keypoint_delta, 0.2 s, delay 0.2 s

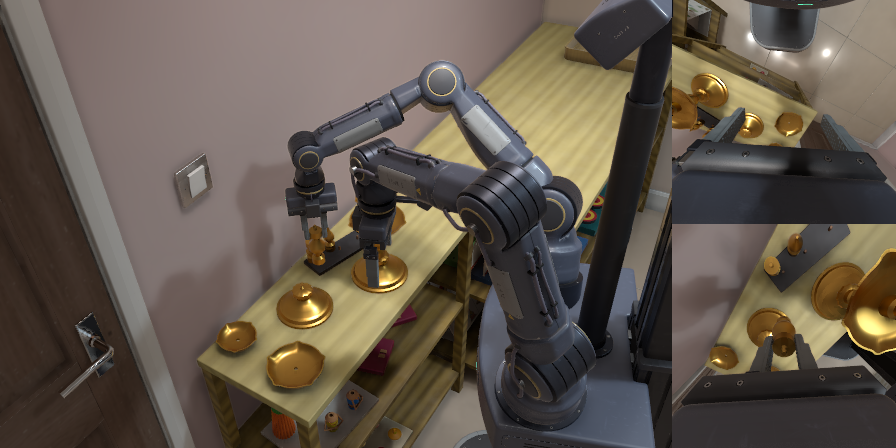R -121 1002 1224, 0 100 0, 99 0 11, 30. L 20 870 971, 0 100 0, -25 0 -97, 110. Base. Camera 1970, -5 62 78, 100 7 0

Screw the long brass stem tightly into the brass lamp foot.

R461510444528500500468501501 L500500499499500501499500501 B500500500
